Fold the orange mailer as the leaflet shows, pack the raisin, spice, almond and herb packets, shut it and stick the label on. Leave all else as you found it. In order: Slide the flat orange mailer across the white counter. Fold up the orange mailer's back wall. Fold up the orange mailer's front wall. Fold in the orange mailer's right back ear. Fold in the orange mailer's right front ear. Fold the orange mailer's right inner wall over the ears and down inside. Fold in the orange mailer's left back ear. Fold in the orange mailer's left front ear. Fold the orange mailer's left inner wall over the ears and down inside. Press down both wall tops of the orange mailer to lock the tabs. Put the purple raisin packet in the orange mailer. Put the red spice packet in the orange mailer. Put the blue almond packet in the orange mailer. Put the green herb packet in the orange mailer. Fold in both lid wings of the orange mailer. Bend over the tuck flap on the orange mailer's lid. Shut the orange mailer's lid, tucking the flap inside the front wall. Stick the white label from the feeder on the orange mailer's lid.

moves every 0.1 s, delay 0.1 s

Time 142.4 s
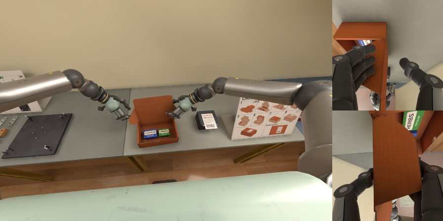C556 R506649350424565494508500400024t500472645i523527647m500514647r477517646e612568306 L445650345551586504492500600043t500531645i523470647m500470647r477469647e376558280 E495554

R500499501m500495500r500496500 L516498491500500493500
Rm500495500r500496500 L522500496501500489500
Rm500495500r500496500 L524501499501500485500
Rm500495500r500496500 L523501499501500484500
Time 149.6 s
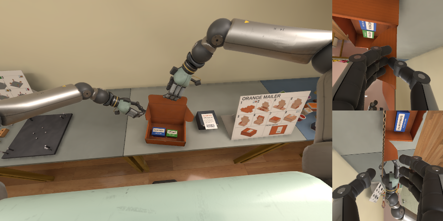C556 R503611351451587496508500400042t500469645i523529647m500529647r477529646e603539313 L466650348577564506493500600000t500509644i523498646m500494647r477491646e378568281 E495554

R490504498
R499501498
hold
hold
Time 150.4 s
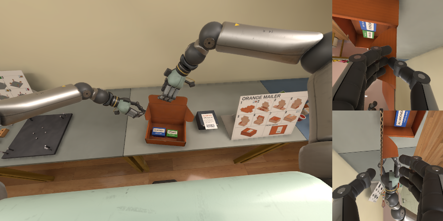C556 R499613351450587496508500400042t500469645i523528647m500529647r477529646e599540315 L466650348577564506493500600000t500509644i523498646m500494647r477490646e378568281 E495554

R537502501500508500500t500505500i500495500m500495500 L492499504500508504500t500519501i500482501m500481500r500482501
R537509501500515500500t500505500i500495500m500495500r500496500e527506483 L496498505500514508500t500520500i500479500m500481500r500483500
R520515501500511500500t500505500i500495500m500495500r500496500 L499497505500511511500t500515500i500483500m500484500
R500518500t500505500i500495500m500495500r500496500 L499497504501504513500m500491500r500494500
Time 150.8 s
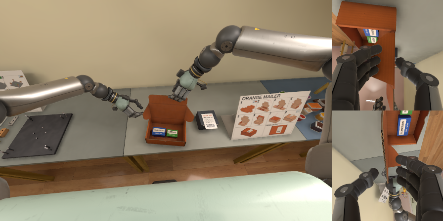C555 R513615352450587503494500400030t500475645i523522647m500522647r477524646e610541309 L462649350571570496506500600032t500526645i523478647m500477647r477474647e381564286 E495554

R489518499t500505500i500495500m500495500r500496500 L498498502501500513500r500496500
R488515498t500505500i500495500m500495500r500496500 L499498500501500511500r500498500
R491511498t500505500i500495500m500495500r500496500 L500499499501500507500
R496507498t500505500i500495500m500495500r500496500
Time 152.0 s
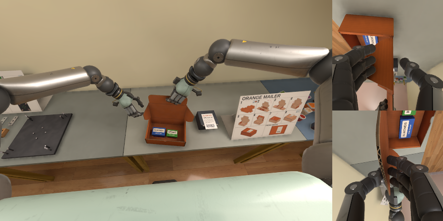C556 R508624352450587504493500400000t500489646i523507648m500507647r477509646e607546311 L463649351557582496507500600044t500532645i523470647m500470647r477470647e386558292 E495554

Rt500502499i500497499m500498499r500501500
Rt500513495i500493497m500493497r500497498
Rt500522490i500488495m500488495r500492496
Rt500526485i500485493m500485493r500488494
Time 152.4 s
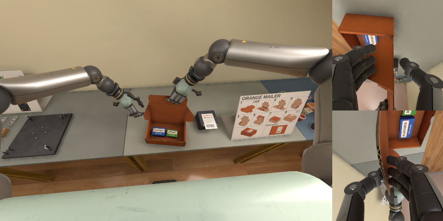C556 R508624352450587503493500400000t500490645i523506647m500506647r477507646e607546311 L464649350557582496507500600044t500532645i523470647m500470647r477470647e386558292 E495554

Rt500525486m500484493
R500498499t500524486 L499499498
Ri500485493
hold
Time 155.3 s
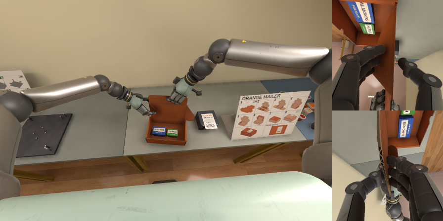C556 R508624352450587503493500400000t500491644i523505647m500506647r477506646e607546311 L481649352576564495506500600030t500528645i523488647m500481647r477468646e390569293 E495554

L502499501i500506500
Lt500499500i500501499
Lt500490497i500504497m500506498r500505499
Lt500480493i500509495m500511496r500510498
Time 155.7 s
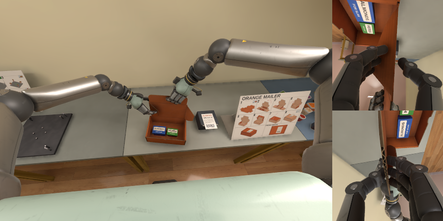C556 R508624352450587503493500400000t500491644i523505647m500506647r477506646e607546311 L482649353576565495506500600029t500528645i523491647m500481647r477468646e391569294 E495554

Lt500475490i500512494m500514495r500513497
Lt500481492i500509496r500510498
Lt500486495i500512496m500509498r500507499
Lt500488496i500515495m500506499r500505500
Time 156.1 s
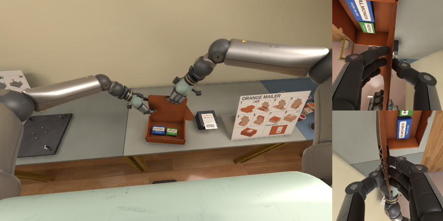C556 R508624352450587503493500400000t500491644i523505647m500506647r477507646e607546311 L482649353576564495506500600003t500512640i523495644m500492643r477481644e391569294 E495554

Rt500516492i500490495m500489495r500492496 L500499498500500500500i500515494
Rt500504498i500498499m500497499r500498499 Lt500485494i500517493m500507498r500505499
Rt500499500i500501500m500501500r500501500 Lt500483493m500508498r500505499
Li500518492
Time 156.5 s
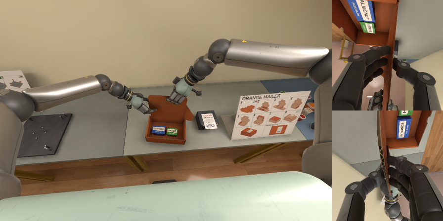C556 R508624352450587503493500400000t500490645i523506647m500507647r477507646e607546311 L482650353576564495506501600002t500513642i523497646m500493644r477486643e391569294 E495554

Rt500499500r500501500 Lt500482492i500519491m500509497r500503499
Ri500500499m500501500 Li500520490
Rt500496499i500503499m500503499r500503499 Lt500481491m500510497r500503500
Rt500492500i500510499m500510499r500507500
Rt500490500i500514499m500514498r500511500
Rt500488501i500513500m500513500r500512501
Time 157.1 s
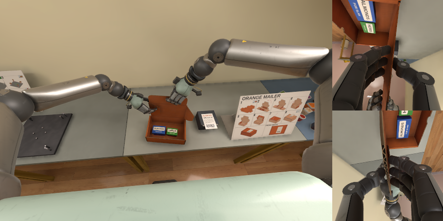C556 R508624352450587503493500400008t500486644i523511646m500512647r477512646e607546311 L482649353576564495506501600002t500513643i523498647m500494646r477489643e391569294 E495554

Rt500488500i500511500m500511500r500513500
Rt500488500i500510500m500510500r500512500
Rt500492500i500507500m500507500r500508500
Rr500504500
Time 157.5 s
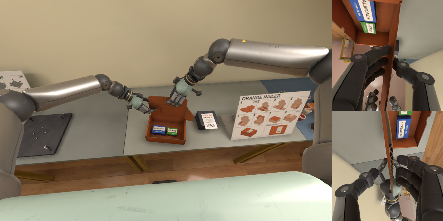C556 R508624352450587504493500400036t500473645i523526646m500526646r477526646e607546311 L482650353576564495506501600002t500513643i523498647m500494646r477489644e391569294 E495554

Li500520489
hold
hold
R501498498
R505495498
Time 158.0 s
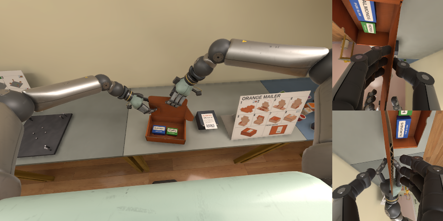C556 R508624352450587503493500400044t500469645i523530646m500530646r477530646e607546311 L482650353576564495506501600002t500513643i523498647m500494646r477489644e391569294 E495554

R513491498
R523489497
R537490496
R547494496
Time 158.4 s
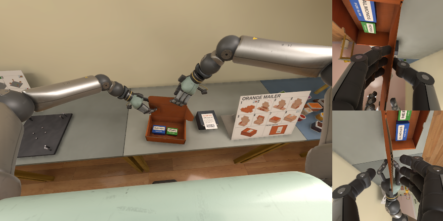C556 R516620352450587504493500400044t500469645i523530646m500530646r477530646e612545308 L482650353576564495506501600002t500513643i523499647m500494646r477489644e392569294 E495554

R551498499500499500500e527498476
R552504501e523499477
R550515500500500501500e521506477 Li500520488m500509496r500504498
R546528500
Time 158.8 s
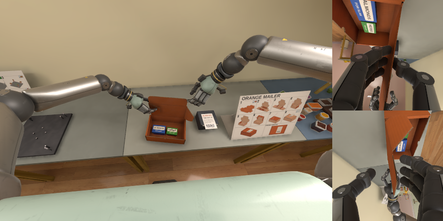C556 R538621352450586503494500400044t500469645i523530646m500530646r477530646e624544297 L482649353576564495506501600002t500513643i523499646m500494646r477489644e391569294 E495554

R536539500500500502500
R523540499
R511525498
hold
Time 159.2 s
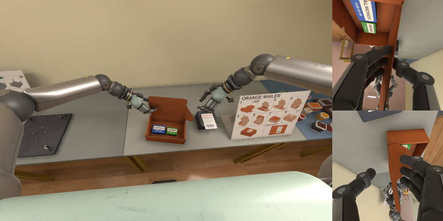C556 R552637352447585503494500400044t500469645i523530646m500530646r477530646e630551290 L482649353576564495506501600002t500513643i523499646m500494646r477489643e391569294 E495554

hold
hold
hold
R499499499 Lt500482491i500521487
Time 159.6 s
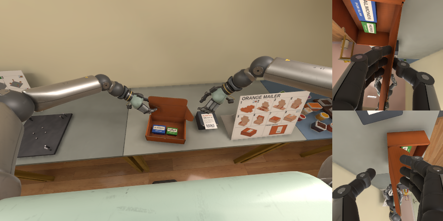C556 R552637352447585503494500400044t500469645i523530646m500530646r477530646e630552290 L482649353576564495506501600002t500513643i523499646m500494646r477489643e391569294 E495554

R498499500
hold
hold
hold
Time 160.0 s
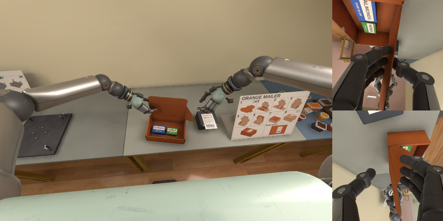C556 R552637353447585503494500400044t500469645i523530646m500530646r477530646e630552290 L482650353576564495506501600002t500513643i523499646m500494646r477489643e391569294 E495554

R496521491508501501500
R493540486514502501500
R488530487511502501500
R482509492
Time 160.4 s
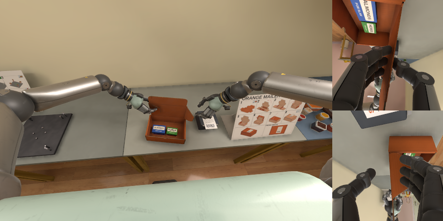C556 R550648349447584514492512401044t500469645i523530646m500530646r477530646e633556287 L482649353576564495506501600002t500513643i523499646m500494646r477489643e391569294 E495554

R480501493501500504500
R480501492501499507500
R482502492501499509500e499505501
R481501493501499510500r500500501
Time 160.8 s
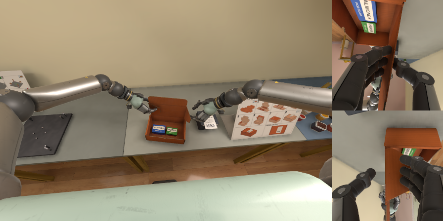C556 R542649347441579516491514401044t500469645i523530646m500530646r477530646e633559286 L482650353576564495506501600002t500513643i523499646m500494646r477488643e391569294 E495554

R480500496501499509500
R480500498501499509500
R481499500501499508500
R484500500501499507500
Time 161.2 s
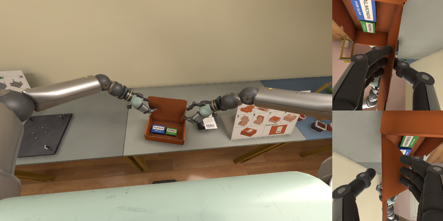C556 R533649346430570516491513401044t500469645i523530646m500530646r477530647e632562287 L482649353576564495506501600002t500513643i523500646m500494646r477488643e391569294 E495554

R490500499
Lt500482492i500522486m500508496
hold
hold
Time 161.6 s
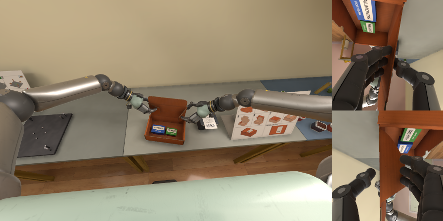C556 R530649346427566515491513401044t500469645i523530646m500530646r477530647e631564288 L482649353576564495506501600002t500513643i523500646m500494646r477488643e391569294 E495554

hold
hold
Rr500499499
R500500499
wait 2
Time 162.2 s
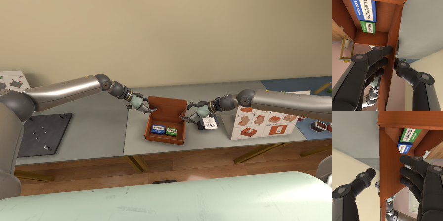C556 R530650346427566515491513401044t500469645i523530646m500530646r477531647e631564288 L482649353576564495506501600002t500514643i523500646m500494646r477488643e391569294 E495554

R497499499499502502500t500502500i500499500m500499500r500499500
R494498499497503504500t500505500i500496500m500496500r500500501 Lm500507497
R493498499497502503500t500505500
R494498500498501502500t500505500i500496500m500496500
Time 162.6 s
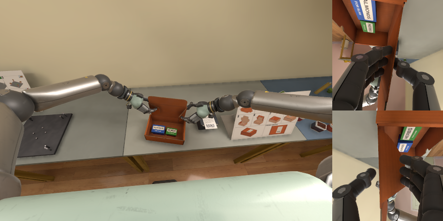C556 R529649346425564515488510401039t500471645i523528646m500528646r477532647e631565288 L482649353576564495506501600002t500514643i523500646m500494646r477488643e391569294 E495554

R494498501498500501500t500505500i500496501m500496501r500499500
R493498501498500500500t500505500i500496500m500496500
R493498502498500500500t500505500i500495500m500495500
R494498503498500500500t500505500i500495500m500495500
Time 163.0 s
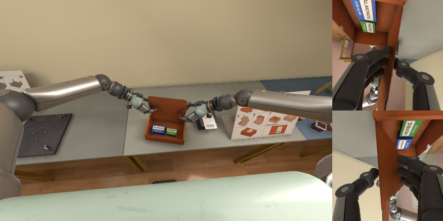C556 R526649346424564514488507401031t500476645i523524647m500524647r477532647e629565290 L482649353576564495506501600002t500514643i523500646m500494646r477488643e391569294 E495554

R495498503498501500500t500505500i500495500m500495500
R495499503498501500500t500505500i500495500m500495500
R496499503498500501500t500505500i500495500m500499500
R497498503498500501500t500505500i500495500m500501500
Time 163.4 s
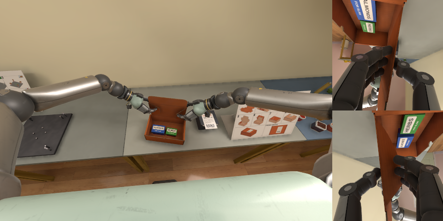C556 R524649348424564512488504401020t500481645i523518647m500519647r477532647e628566292 L482649353576564495506501600002t500514643i523500646m500494646r477488643e391569294 E495554

R498499502498500500500t500505500i500495500
R498499501498500500500t500505500i500495500
Rt500505500i500495500
R499499500t500500499i500498500
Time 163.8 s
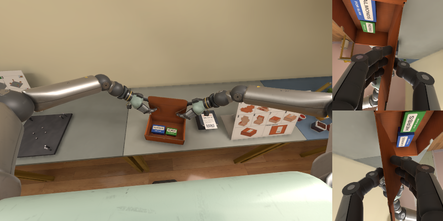C556 R524649349424564510488500401017t500486645i523513647m500521647r477531647e626566294 L482649353576564495506501600002t500514643i523500646m500494646r477488643e391569294 E495554

Rt500509496i500495498m500494498r500494499 Li500523485m500506498
R499499499t500518490i500490495m500488496r500489497
R497499499500499500500t500525486i500486494m500485495r500485496 L498499498500499500500
R495499500499497500500t500521488i500487494m500489496 L494499497500497500500
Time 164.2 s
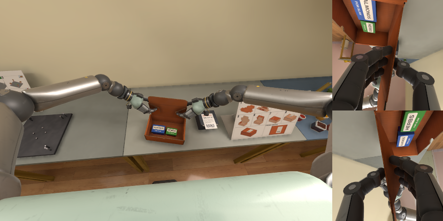C556 R524649349424564510488500401009t500491643i523511646m500518646r477526646e626566294 L482649353576564495506501600002t500513643i523500646m500494646r477488643e391569294 E495554

R490499501499495500500t500517490i500484493m500491497 L488500495499495501500
R486499502498494500500t500517491m500490497r500495499 L484500492498494501500
R484499503498493500500 L482500491498493500500
R482498503498491500500r500494499 L481500490498492500500i500521486r500507498
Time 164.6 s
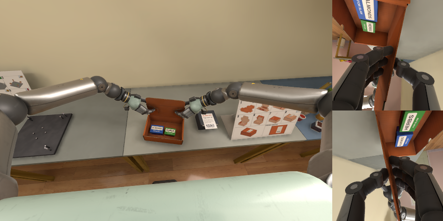C556 R519649350423564503494498400002t500495642i523510646m500515645r477520644e622566298 L478649351576565498500503600002t500514643i523501645m500494646r477487644e386570290 E495554

R483498502498492500500 L483499490498492500500
R485498502498493500500 L485499491497492500500
R489499501498494500500i500484493m500489496r500493497 L489500493498494501500e492496493
R493499501t500515492i500485494m500491497r500494498 L494500496499497501500e497498497
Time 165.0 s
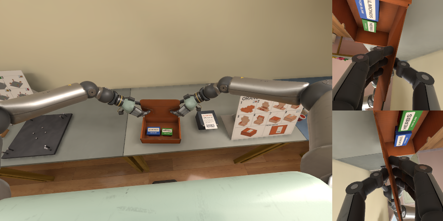C556 R513649352423564491506494400002t500495642i523509646m500515645r477520645e614566306 L471649348576564505487507599002t500514643i523502645m500494646r477487644e379570282 E495554

R497499500500499500500t500517490i500484493m500489496r500493497 L497499498e500500500
Rt500518491 L500499498e501501500
Le502500502
Rr500492498 L501500498500500500500
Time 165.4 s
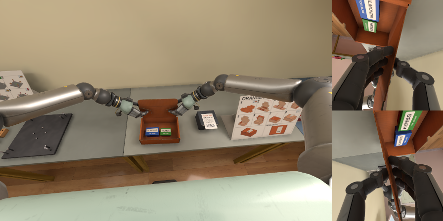C556 R511649352424564488509493401002t500494642i523509646m500514645r477520645e611566308 L469649347576565507485507599002t500514643i523502645m500494646r477487644e378570281 E495554

hold
Lr500508497
Rt500515492m500491497r500493497
R500498498t500510495i500487494m500493498r500496498
hold
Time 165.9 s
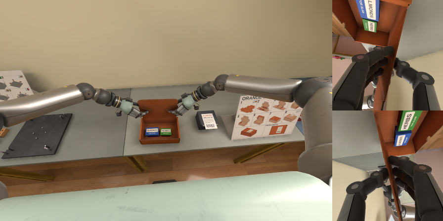C556 R511649352424564489509493401002t500495643i523509646m500515646r477520645e611566307 L469649347576564507485508599002t500514643i523502645m500494646r477487644e378570281 E495554

Rt500512494r500495498
R500498499t500514493i500485494m500491497r500493498
Rt500516491i500484492m500490496r500492497
Rt500517490i500483492m500489496r500491497
R500498498502501500500t500509495i500491496m500495498r500496498e500497501
R501498498506503500500t500500501i500501500m500501500r500501500
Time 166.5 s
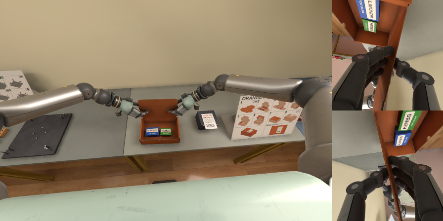C556 R511648352424564489509493401002t500494643i523509646m500514646r477520645e611566307 L469649347576564507485508599002t500514643i523502645m500494646r477487644e378569281 E495554

R501498497507503500500t500499500
R501499496m500501500r500501500
R501499496t500500499i500500499m500501500r500502500 L500499499
R501499496t500500499i500501499m500501500
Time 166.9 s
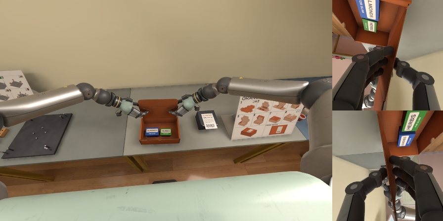C556 R511648351424564496506500400008t500491644i523511647m500517646r477521645e614565305 L469649347576564507485508599002t500514643i523502645m500494646r477487644e377570281 E495554

R502499496t500496500i500505500m500505500r500506501
R504499496t500486500i500512500m500510500r500512501
R506499496t500480500i500513500m500514500r500517501
R507499496500500499500t500478499i500513500m500512500r500519500
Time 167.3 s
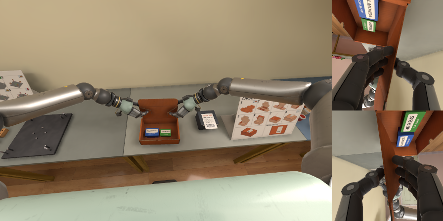C556 R512648350424564496506500400023t500483644i523519646m500523646r477530646e616565304 L469649347576565507485508599002t500514644i523502645m500494646r477487644e378569281 E495554

R508499496500500497500t500488500i500508500m500506500r500516500
R510499496500500496500t500496500m500501500r500511500
R512498496500500495500t500500501m500498500r500505500
R515496496501500492500m500497500r500497501
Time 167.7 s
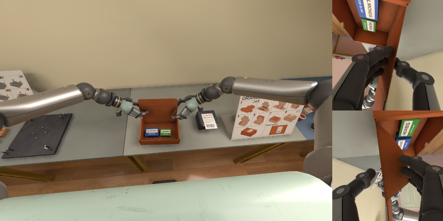C556 R516648349426568496506500400045t500469644i523529646m500532646r477549646e617564303 L469649347576564507485508599002t500514644i523502645m500494646r477487644e378569281 E495554

R517494496501500490500r500493500
R519492497500500488500r500492500
R521488498500500485500
R522482499501500483500r500496500 Li500520487m500505498r500508496
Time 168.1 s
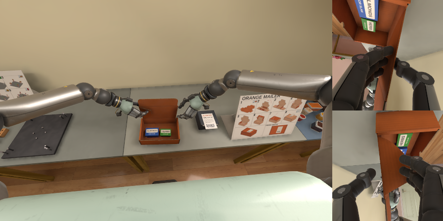C556 R524645348438579497506500400042t500469645i523529646m500529646r477543646e619558302 L469649347576564507485508599002t500514644i523502645m500494646r477487644e378570281 E495554

R522472501501500485500
R522460503500500490500r500497500e499471499
R512452502r500497500e500471497
R494447500r500497500e496477501
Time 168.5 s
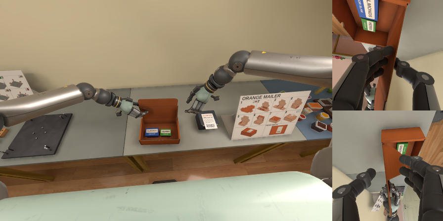C556 R534632349453588498505500400042t500469645i523529646m500529646r477539646e620547302 L469649347576564507485508599002t500514644i523502645m500494646r477488643e378570281 E495554

R474451496500500502500r500497500e488482507
R457459494500500503500r500497500
R448471494500500503500r500497500
R446484494r500497500
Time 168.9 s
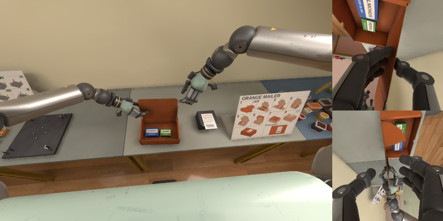C555 R521613348451587498505501400042t500469645i523529646m500529646r477536646e616538304 L469649347576565507485508599002t500514644i523502645m500494646r477487643e377570281 E495554

R454496494503500501500r500496500
R466505494510499501500
R480507494512500502500r500497500
R493503495r500497500
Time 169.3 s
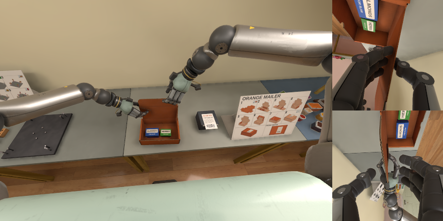C556 R503612346450587505506509401042t500469645i523529646m500529646r477532646e607537311 L469650347576564507485508599002t500514644i523502645m500494646r477488643e378570281 E495554

R500500497502500500500r500497500
hold
hold
hold
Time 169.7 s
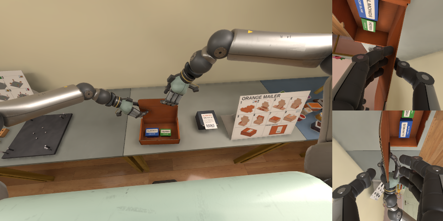C556 R502613346450586509505513401042t500469645i523529646m500529646r477530646e606538311 L469649347576565507485508599002t500514644i523502645m500494646r477488643e378570281 E495554

R501499499
hold
R501500498
R501500498
hold
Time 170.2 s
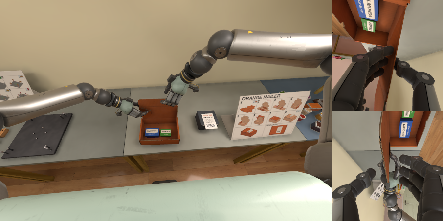C556 R502613346450586508505513401042t500469645i523529646m500529646r477529646e606538311 L469649347576565507485508599002t500514644i523502645m500494646r477488643e378570281 E495554

hold
Rt500502500i500499500m500498500r500499500
Rt500505500i500495500m500495500r500496500
Rt500505500r500496500
Rt500505500i500495500m500495500r500496500
Rt500505500i500495500m500495500r500496500
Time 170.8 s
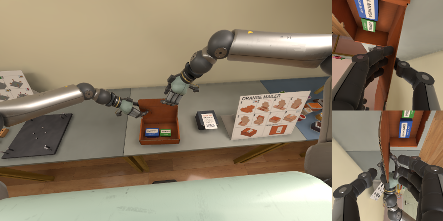C556 R502613346450586508505513401035t500472645i523526646m500525646r477526646e606538311 L469649347576565507485508599002t500514644i523502645m500494646r477488643e378570281 E495554

Rt500505500i500495500m500495500r500496500
Rt500505500i500495500m500495500r500496500
Rt500505500i500495500m500495500r500496500
Rt500505500i500495500m500495500r500496500
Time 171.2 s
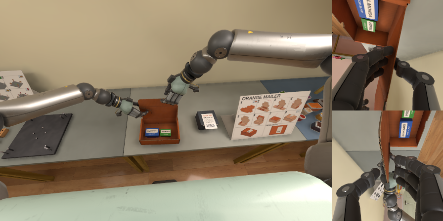C556 R502613346450586508505513401024t500478645i523520646m500520646r477522646e606538311 L469649347576565507485508599002t500514644i523502645m500494646r477488643e378570281 E495554

Rt500505500i500495500m500495500r500496500
Rt500505500i500495500m500495500r500496500
Rt500505500i500495500m500495500r500496500
Rt500505500i500495500m500495500r500496500
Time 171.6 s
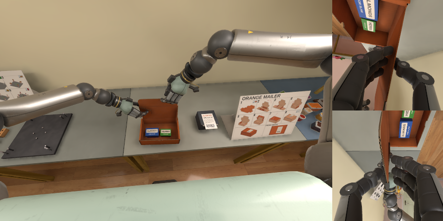C556 R502613346450586508505513401013t500483645i523514647m500514647r477517646e606538311 L469649347576565507485508599002t500514644i523502645m500494646r477488643e378570281 E495554

Rt500505500i500495500m500495500r500496500
Rt500505500i500495500m500495500r500496500
Rt500505500i500495500m500495500r500496500
Rt500505500i500495500m500496500r500496500
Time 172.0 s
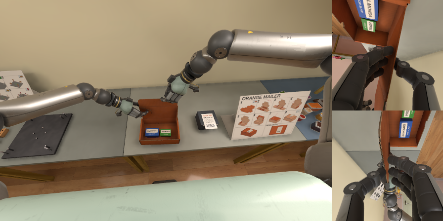C556 R502613346450586508505513401002t500489645i523509647m500508647r477513646e606538311 L469649347576565507485508599002t500514644i523502645m500494646r477488643e378570281 E495554

Rt500504500i500497500r500496500
R500501500r500496500
R494508503499500501500r500495500e493501505
R489517506i500499500r500500499e487506509
